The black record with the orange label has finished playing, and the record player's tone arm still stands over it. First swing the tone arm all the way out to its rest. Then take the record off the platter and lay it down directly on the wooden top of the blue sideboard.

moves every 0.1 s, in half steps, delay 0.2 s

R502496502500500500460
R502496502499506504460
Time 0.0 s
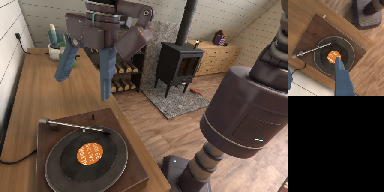C533 R482558329500600500597500476116e533451343

R502496502497516509460
R502494502494526513460
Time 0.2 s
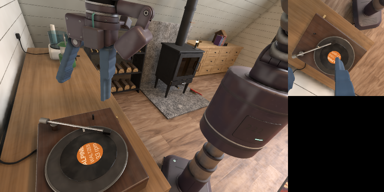C533 R482558329500600500597500476104e533451343

R498496500489536520460
R500496500486548523460
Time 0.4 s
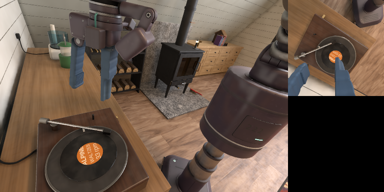C533 R482558329496600499595503469067e534449344

R498492502484554525462
R498492500480556524500
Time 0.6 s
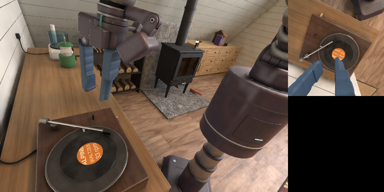C533 R482558329488599496588509454028e537446346

R498490500477558520500
R500494502475558517500
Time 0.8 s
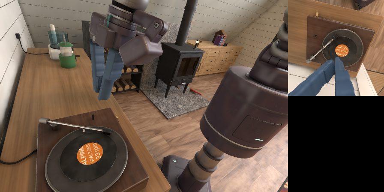C533 R481558329478597494576513436000e542443348

R502492502474558513500
R502488500472558511500
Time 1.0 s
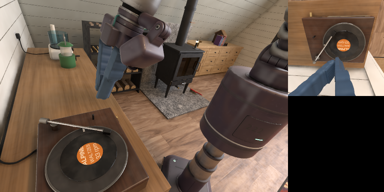C533 R481557328469595492558512420000e546441349

R502492502471558509500
R500490500471558507500
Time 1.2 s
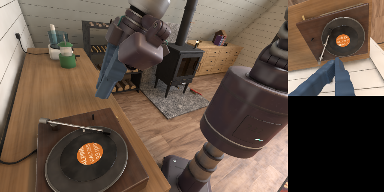C533 R481556328462592490539506408000e549440348

R504490501472556503500
R504488499471556499500
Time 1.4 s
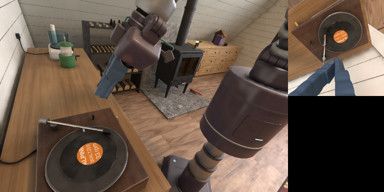C533 R481556328457590489517496402000e552440347

R502488500469556497500
R502488502469556496500
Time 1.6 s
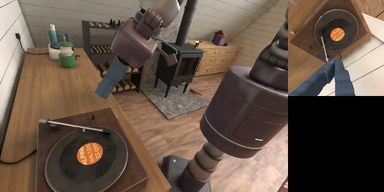C533 R481555328454588489495486401000e554439346

R504486501471556495500
R504486501473558495500
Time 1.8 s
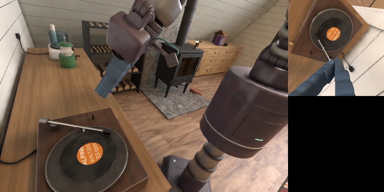C533 R481554328453588489474475407000e555439345

R504488499472556493500
R504488499470556493500
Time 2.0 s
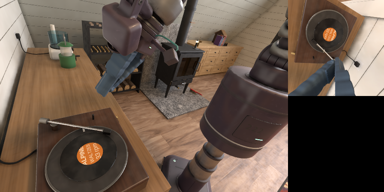C533 R481553329453588490454466418000e556438344

R504486501471556495500e514500479
R506486501473554495500e516500477
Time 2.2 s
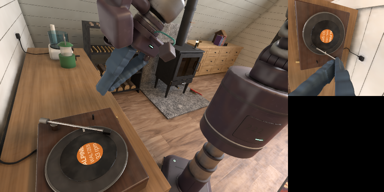C533 R481552328453588491437459434000e557438341

R504486501475550494500e511500482
R502488502479540498500e508500486
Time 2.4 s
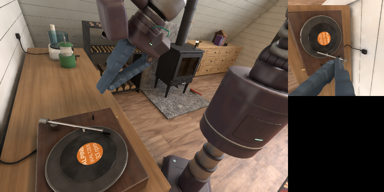C533 R481551329453588491424454454000e559438339

R504490501486528499500e506502489
R504492501489518498500e503502495
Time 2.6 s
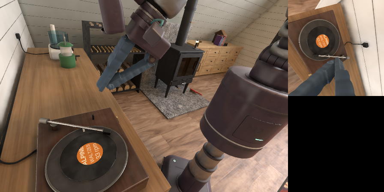C533 R481550329453588492416452473000e560438337

hold
hold
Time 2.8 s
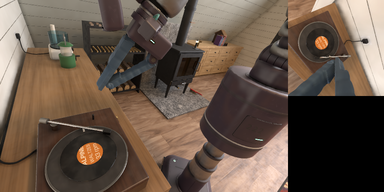C533 R482549328452588492414452484000e562438336

hold
hold
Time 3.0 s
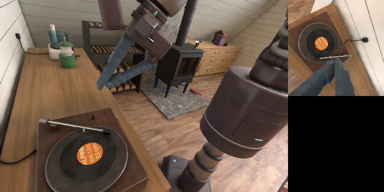C533 R482549329453588492413452486000e562438335

hold
R505494503
R507492503
hold
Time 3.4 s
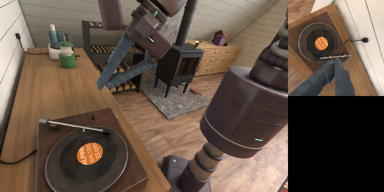C533 R482549329453588492413452486000e562438335

R502496502
hold
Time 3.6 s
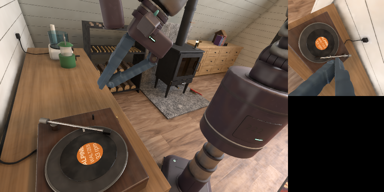C533 R482549329453588492413452486000e562437336

hold
R504500501
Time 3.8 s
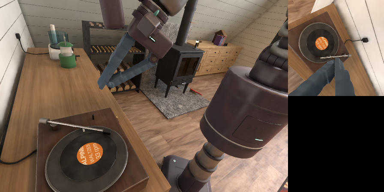C533 R482549329453588492413452486000e562437336

R504512501e500516498
R502524502e500530498
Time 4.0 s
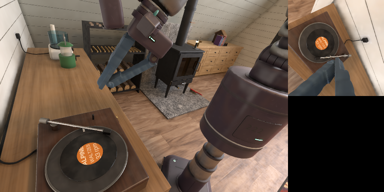C533 R482549329453588492413452486000e562437336

R502536502e498540500
R502544502e494544503
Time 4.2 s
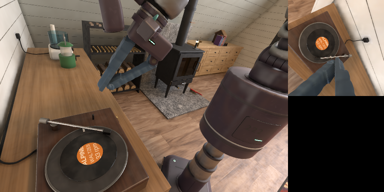C533 R482551329453588492413452486000e562439335

R502544502e496544501
R502538502e498542500
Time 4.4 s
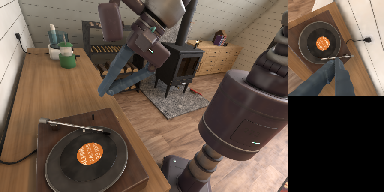C533 R482556329453588492413452486000e562443335

R502536502e500540500
R504538501e498540500
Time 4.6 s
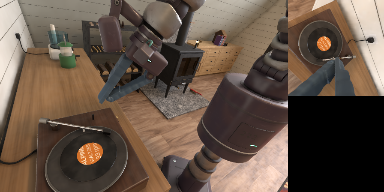C533 R482561329453588492413452486000e561448336

R502534502e498538500
R502532502e500538500
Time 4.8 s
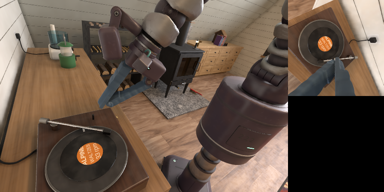C533 R482566329453588492413452486000e561452336

R502534502e500540500
R502534502e500540500
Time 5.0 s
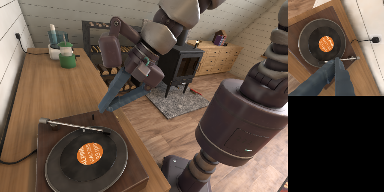C533 R482570329453588492413452486000e561456336

R502534502e500540500
R502536502e498540500
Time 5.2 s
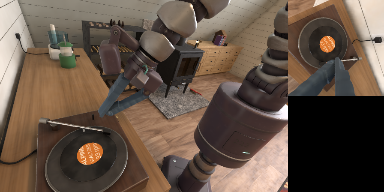C533 R482574329453588492413452486000e561461336

R502534502e498538500
R502534502e498538500
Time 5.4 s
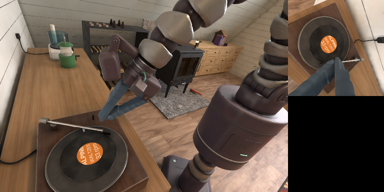C533 R482578329453588492413452486000e561465335

R502532502e500538502
R502530502e502538500
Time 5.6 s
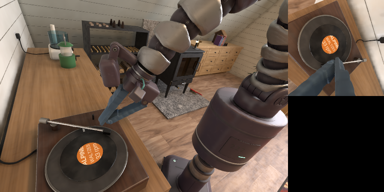C533 R482582329453588492413452486000e561469335

R502522502e506532499
Re504518499
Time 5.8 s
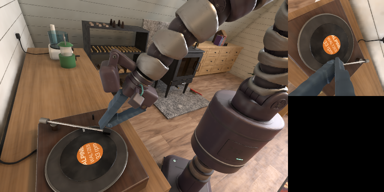C533 R482586329453588492413452486000e561473336

hold
R502496502
